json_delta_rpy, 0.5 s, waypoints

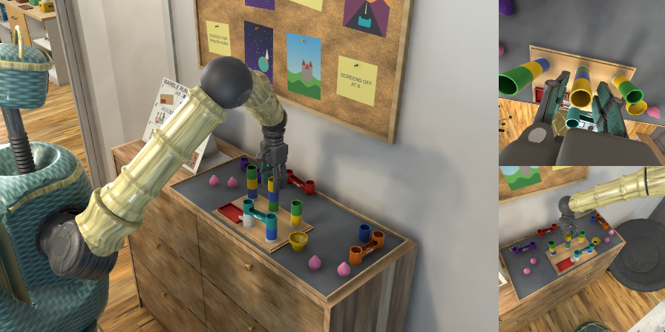R 767 -162 141, 0 0 -100, -11 -99 0, 52. Base. Camera -244 -1204 1026, 57 66 -49, 75 -67 -3

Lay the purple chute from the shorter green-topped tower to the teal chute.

{"arm": {"position": {"x": 13.2, "y": 26.1, "z": 58.6}, "rotation": {"roll": 0.0, "pitch": 0.0, "yaw": -8.7}, "grip": 0.37}}
